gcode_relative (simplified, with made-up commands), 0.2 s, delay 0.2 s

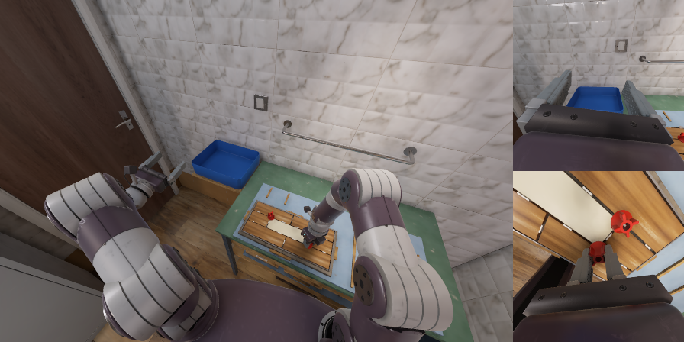R 379 -152 75, 0 0 -100, 56 -83 0, 26. L 443 431 400, 98 -16 7, -14 -97 -21, 94. Base. Camera 22 17 826, 70 14 -70, 19 -98 0

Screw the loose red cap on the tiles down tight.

T1 G91 G1 X0.0 Y0.0 Z0.0 A0.0 B0.0 C0.0 S44.7
